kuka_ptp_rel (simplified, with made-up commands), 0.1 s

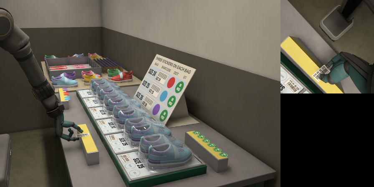R joints -12 23 28 129 -68 26 -82, 412 181 25, 87 -1 -50, -50 0 -87, 10, tips 12 24 105, 13 55 105, 6 36 62. Torso joints 537. Base. Camera 274 -821 505, 35 89 -30, 93 -36 1

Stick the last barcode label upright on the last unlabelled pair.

PTP_REL {A1 0.03, A2 -0.23, A3 0.22, A4 0.09, A5 0.35, A6 0.12, A7 -0.17}
GRIP(1.6)
SET_thumb({thumb_x 0.1, thumb_y 1.1, thumb_z 0.1})
SET_index({index_x 0.0, index_y -0.9, index_z 0.1})
